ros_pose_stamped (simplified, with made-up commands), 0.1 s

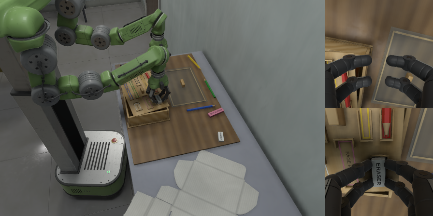R 488 -56 106, 0 -1 -100, 92 39 -1, 17, tips 18 -17 146, 18 16 146, -18 16 146, -18 -16 146. L 480 199 135, 0 0 -100, 91 42 0, 20, tips 19 18 131, 18 -18 131, -18 -18 130, -18 18 131. Base. Camera 527 -892 964, -2 67 -74, 100 2 0
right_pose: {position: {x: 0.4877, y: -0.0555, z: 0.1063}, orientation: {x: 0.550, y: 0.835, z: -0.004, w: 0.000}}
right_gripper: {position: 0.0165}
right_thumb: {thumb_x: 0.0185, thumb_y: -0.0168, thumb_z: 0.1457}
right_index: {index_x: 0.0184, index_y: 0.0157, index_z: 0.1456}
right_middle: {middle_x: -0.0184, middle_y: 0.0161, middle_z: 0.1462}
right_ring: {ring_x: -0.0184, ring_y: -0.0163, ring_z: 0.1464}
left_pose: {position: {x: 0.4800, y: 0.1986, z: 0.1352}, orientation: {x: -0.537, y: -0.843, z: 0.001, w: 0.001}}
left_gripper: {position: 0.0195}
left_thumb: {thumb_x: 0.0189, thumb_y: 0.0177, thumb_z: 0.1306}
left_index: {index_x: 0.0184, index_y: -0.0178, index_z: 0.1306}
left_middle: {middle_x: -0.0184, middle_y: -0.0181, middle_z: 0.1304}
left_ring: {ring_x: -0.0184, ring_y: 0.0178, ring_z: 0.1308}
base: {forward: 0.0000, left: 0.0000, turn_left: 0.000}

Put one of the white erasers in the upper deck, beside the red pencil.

right_pose: {position: {x: 0.4877, y: -0.0548, z: 0.1036}, orientation: {x: 0.550, y: 0.835, z: -0.004, w: 0.001}}
right_gripper: {position: 0.0016}
right_thumb: {thumb_x: 0.0185, thumb_y: -0.0092, thumb_z: 0.1427}
right_index: {index_x: 0.0184, index_y: 0.0037, index_z: 0.1409}
right_middle: {middle_x: -0.0184, middle_y: 0.0019, middle_z: 0.1407}
right_ring: {ring_x: -0.0184, ring_y: -0.0018, ring_z: 0.1408}
left_pose: {position: {x: 0.4799, y: 0.1985, z: 0.1352}, orientation: {x: -0.537, y: -0.843, z: 0.001, w: 0.001}}
left_thumb: {thumb_x: 0.0189, thumb_y: 0.0176, thumb_z: 0.1306}
left_index: {index_x: 0.0184, index_y: -0.0174, index_z: 0.1307}
left_middle: {middle_x: -0.0184, middle_y: -0.0175, middle_z: 0.1305}
left_ring: {ring_x: -0.0184, ring_y: 0.0177, ring_z: 0.1309}
base: {forward: 0.0000, left: -0.0001, turn_left: 0.000}
